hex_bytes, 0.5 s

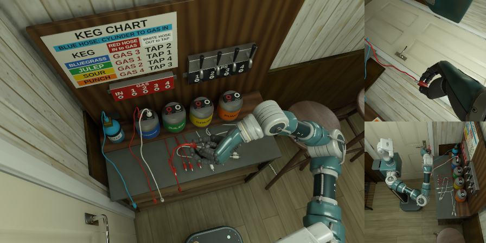R 39 687 242, -90 34 28, -22 22 -95, 10, tips 15 34 125, 24 58 126, 5 59 125, -10 43 56, -22 41 51. Base. Camera 2057, 0 91 42, 100 0 0

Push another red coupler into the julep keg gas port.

B5DB8471C7156757C6FFF7F37F88078008008007FD810806800800800800800800800800800
